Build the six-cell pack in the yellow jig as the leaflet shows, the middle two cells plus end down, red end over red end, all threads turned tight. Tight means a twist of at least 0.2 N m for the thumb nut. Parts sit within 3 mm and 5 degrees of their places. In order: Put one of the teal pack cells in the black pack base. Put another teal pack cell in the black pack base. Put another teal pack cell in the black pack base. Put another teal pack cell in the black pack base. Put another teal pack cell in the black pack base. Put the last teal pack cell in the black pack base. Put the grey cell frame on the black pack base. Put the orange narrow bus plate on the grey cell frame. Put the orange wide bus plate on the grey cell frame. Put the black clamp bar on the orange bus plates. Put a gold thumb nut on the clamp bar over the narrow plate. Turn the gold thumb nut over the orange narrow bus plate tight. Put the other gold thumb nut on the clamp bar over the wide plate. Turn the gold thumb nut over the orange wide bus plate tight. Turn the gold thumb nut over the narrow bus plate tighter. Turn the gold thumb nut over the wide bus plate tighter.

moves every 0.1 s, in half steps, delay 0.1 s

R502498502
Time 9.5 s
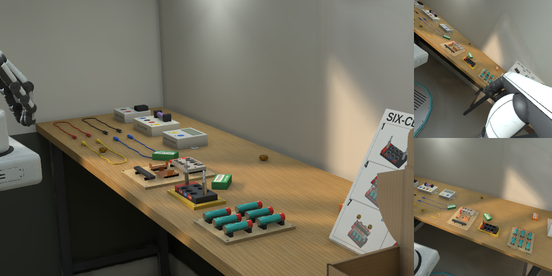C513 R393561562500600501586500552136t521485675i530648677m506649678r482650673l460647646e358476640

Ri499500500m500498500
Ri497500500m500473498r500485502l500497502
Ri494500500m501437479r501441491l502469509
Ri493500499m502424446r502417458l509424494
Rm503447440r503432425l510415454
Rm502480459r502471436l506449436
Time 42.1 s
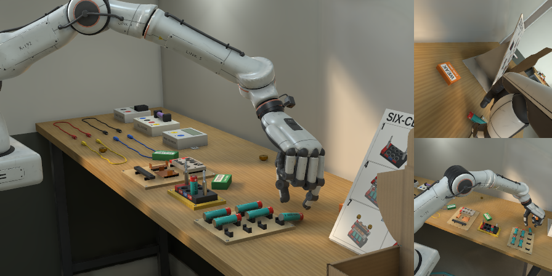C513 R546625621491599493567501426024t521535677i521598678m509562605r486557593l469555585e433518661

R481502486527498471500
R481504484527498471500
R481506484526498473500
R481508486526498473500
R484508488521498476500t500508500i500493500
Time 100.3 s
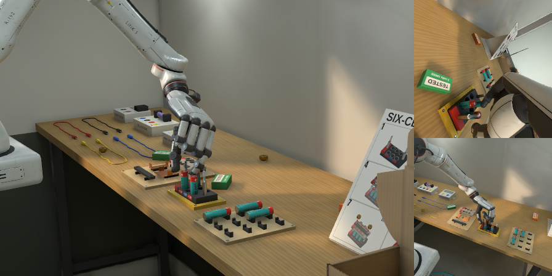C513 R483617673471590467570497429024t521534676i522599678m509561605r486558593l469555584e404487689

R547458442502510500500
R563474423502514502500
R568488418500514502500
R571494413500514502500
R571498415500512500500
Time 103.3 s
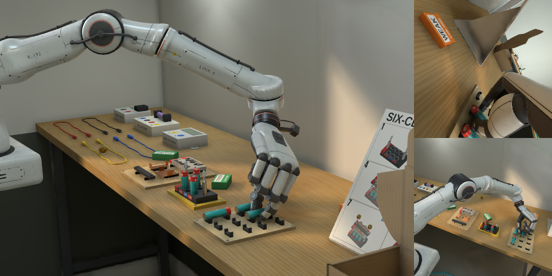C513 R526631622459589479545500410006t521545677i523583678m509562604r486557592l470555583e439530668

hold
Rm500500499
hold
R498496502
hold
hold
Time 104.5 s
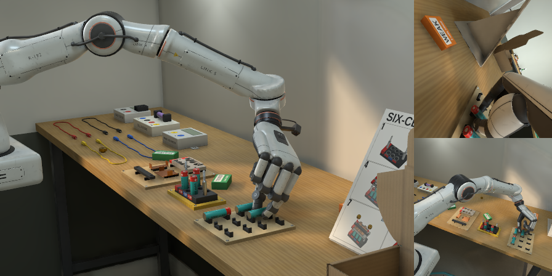C513 R528631623458589479545500411006t521545677i523583678m509562602r486557591l470555582e439532668

R502494502t500499500i500501500
R504486503t500498500i500502500
R509482506
R516488512i499503500m500500501
R522498513t500501500i499503500m500500502r500500502l500500501
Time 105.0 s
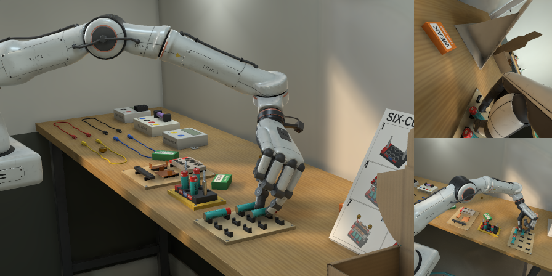C513 R530629624459589479545500411008t521543677i523584678m509562602r486557591l470555582e440534669

R518508512t500502500i499503500m500500502l500500502
R511512508m500500502r500500502
R503508505500498500500l501500501
hold
R498498500
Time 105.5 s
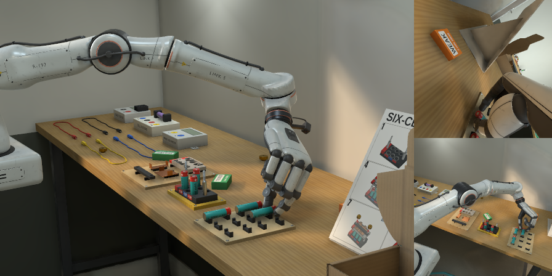C513 R534631626458588479545500411008t521545677i522587678m509562605r486557593l469555584e442543670

hold
Rt500503500i500499501
R498498502t500505500i500497501
Rt500505500i501496500
Rt500505500i501493500
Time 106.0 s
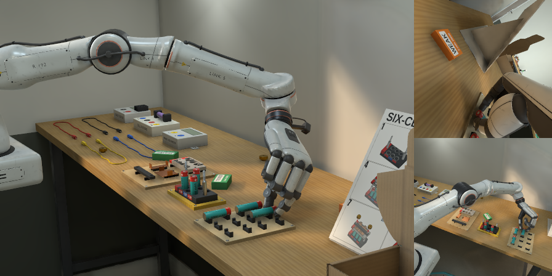C513 R534631626458588479545500411005t521547677i522586679m509562605r486557593l470555584e442543670

Rt500501499i500497499m500500499
Rm500500498r500500499l500500499
Rr500500498l500500498
Rm500499498
hold
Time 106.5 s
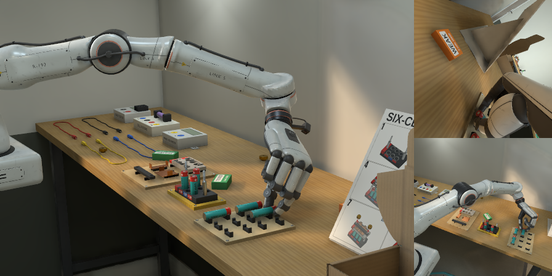C513 R534631626458588479545500411005t521547677i522584678m509562604r486557592l470555583e442543670

hold
R498484500
R498470500
R498450502
R496438501
R496434501
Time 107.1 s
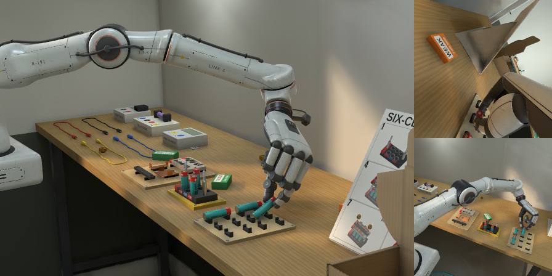C513 R534624626459589479545500411004t521547677i522584678m509562603r486557591l470555582e441539670

R496440499
R496452499
R498466500
R498484502
hold
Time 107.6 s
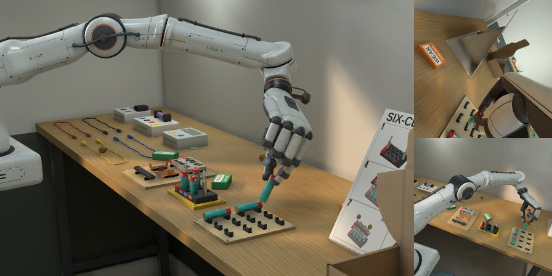C513 R534612626459589479545500411004t521547677i522584678m509562603r486557591l470555582e440533670

R496496501
hold
hold
R487486512501500494500t501505499i500498499m500500499r500501499l501501499
R475474523504500491500t502506499i501496499m500500496r500501497l501501497
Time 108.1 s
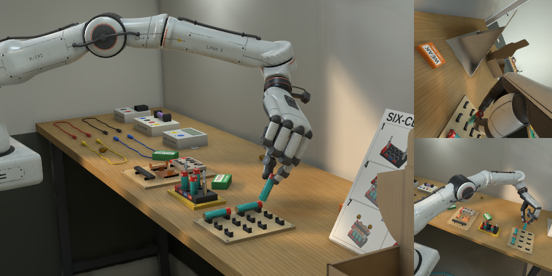C513 R534611626459589479545500411004t521547677i522584678m509562603r486557591l470555582e440533670

R460460535505500485500t501506499m500500495r500500496l501501497
R451460541506502483500m500500495r499500496l500500497
R443456547508502481500i500495499m500500496r499501496l500501497
R438458554508502479500m500501497
R430460561509502477500
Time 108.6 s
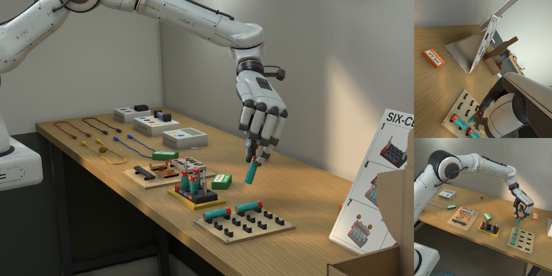C513 R523602637473595484545498411003t522548677i522584679m509562596r486558586l470557577e426506673

R422468568509502475500
R417478573511502476500m500500499r500501499l500500499
R415488572511502476500
R420498569511502478500
R430512561510502484500
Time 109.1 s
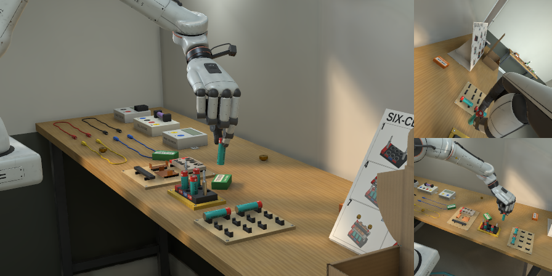C513 R506596654496600492543494410004t522548677i522584679m509563595r486559584l469558576e400483677

R448522544506502489500
R470532526505502495500
R488530510
R498520502
hold
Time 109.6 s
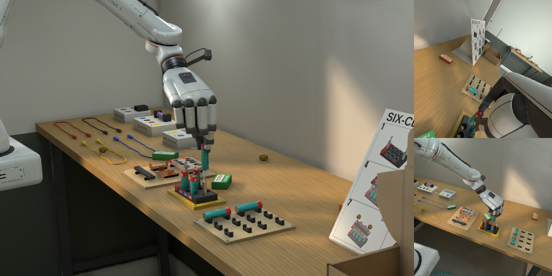C513 R495602665506600497541494409004t522548677i522584679m509563595r486559584l469558576e391478679

hold
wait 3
R498500498
hold
hold
hold
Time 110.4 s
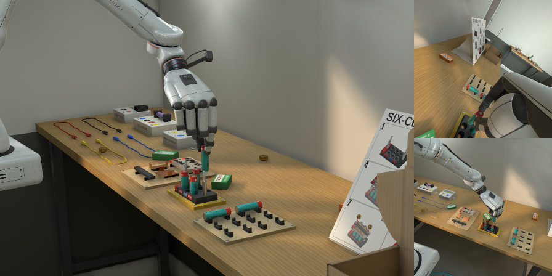C513 R495603665505600497541495409004t522548677i522584679m509563595r486559584l469558576e392478679

R496512497499500496500
R495530495499500494500
R495544497
R498546498
R498540500
R498530500
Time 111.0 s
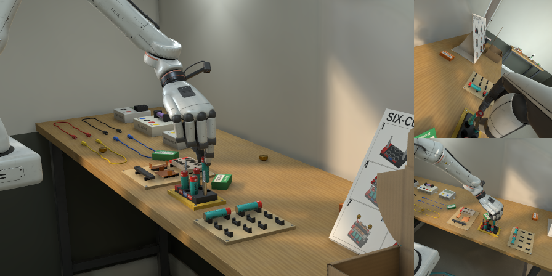C513 R495611664508600497541494409004t522548677i522584679m509563595r486559584l469558576e396480680

R498522500
R498522500
R498522500
R498520500
R498512500
